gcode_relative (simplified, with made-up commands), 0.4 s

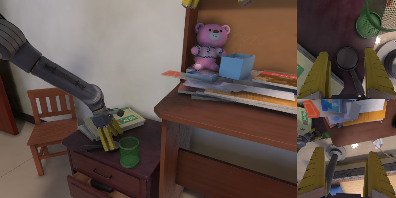R 651 -187 579, 0 0 -100, 3 -100 0, 110. L 570 178 35, 23 -28 -93, -77 -64 0, 95. Camera 218 -428 538, 63 68 -39, 74 -68 1

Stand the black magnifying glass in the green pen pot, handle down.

T1 G91 G1 X-0.1 Y-0.1 Z0.0
T2 G91 G1 X0.4 Y-0.2 Z-2.0 A0.0 B0.0 C0.0 S94.4
